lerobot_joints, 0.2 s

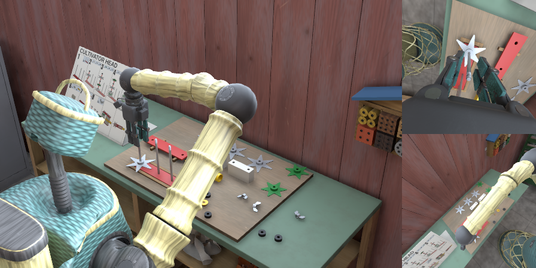R joints 126 5 76 98 -55 -77 0, 571 234 136, -1 0 -100, 100 -9 -1, 31. Torso joints 472. Camera -588 -949 1194, 67 52 -54, 60 -80 -3
{"j1.pos": 125.5, "j2.pos": 5.1, "j3.pos": 76.2, "j4.pos": 98.3, "j5.pos": -55.0, "j6.pos": -77.2, "j7.pos": 0.0, "grip.pos": 28, "t1.pos": 472.4}

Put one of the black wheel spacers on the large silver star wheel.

{"j1.pos": 124.3, "j2.pos": 4.8, "j3.pos": 74.9, "j4.pos": 99.6, "j5.pos": -56.6, "j6.pos": -75.1, "j7.pos": 0.9, "grip.pos": 33, "t1.pos": 473.0}
